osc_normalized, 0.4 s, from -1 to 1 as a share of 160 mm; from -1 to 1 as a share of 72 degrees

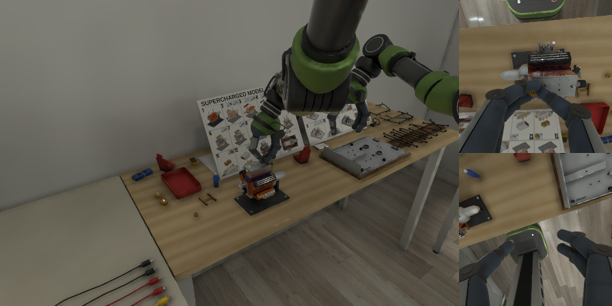R 444 -268 1011, 0 0 -100, -24 -97 0, 65, tips 0 -42 145, 12 40 146, -12 40 146. L 537 -25 939, 1 -2 -100, 16 99 -1, 0, tips 0 9 145, 12 -2 143, -12 -11 147. Base. Camera -102 480 1421, 75 -44 -50, -52 -85 -3

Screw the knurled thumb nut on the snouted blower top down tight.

[-0.002, 0.002, 0.001, 0.000, 0.000, 0.000, -0.04, 0.000, 0.000, 0.000, 0.000, 0.000, 0.000, 0.000, 0.000, 0.000, 0.009, -0.007, 0.003, 0.011, -0.082, -0.622, 1.00, 0.000, 0.000, 0.000, 0.000, 0.000, 0.000, 0.000, 0.005, -0.008, 0.000, -0.002, 0.000]
